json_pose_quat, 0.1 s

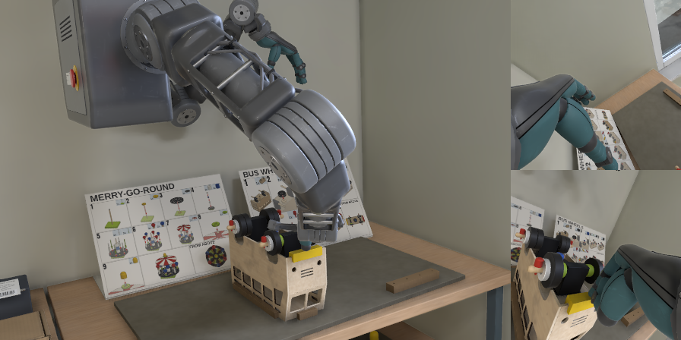R 356 -116 190, 15 51 -85, 62 62 48, 0, tips 21 44 80, 17 47 124, 6 44 74, -10 41 66. L 496 189 551, 0 0 -100, -100 0 0, 96, tips 15 12 123, 21 -106 124, 4 -106 125, -13 -107 122. Base. Camera -235 -1073 589, 43 88 -19, 89 -45 -6
{"right": {"position": [0.356, -0.116, 0.190], "rotation": [0.022, -0.339, -0.900, -0.274], "gripper": 0.000, "thumb": [0.021, 0.044, 0.080], "index": [0.017, 0.047, 0.124], "middle": [0.006, 0.044, 0.074], "ring": [-0.010, 0.041, 0.066]}, "left": {"position": [0.496, 0.189, 0.551], "rotation": [0.000, 0.707, -0.707, 0.000], "gripper": 0.096, "thumb": [0.015, 0.012, 0.123], "index": [0.021, -0.106, 0.124], "middle": [0.004, -0.106, 0.125], "ring": [-0.013, -0.107, 0.122]}, "base": [0.000, 0.000, 0.000]}

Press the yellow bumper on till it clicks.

{"right": {"position": [0.357, -0.109, 0.223], "rotation": [0.021, -0.339, -0.900, -0.273], "thumb": [0.021, 0.045, 0.081], "index": [0.016, 0.051, 0.126]}, "left": {"position": [0.496, 0.190, 0.552]}}
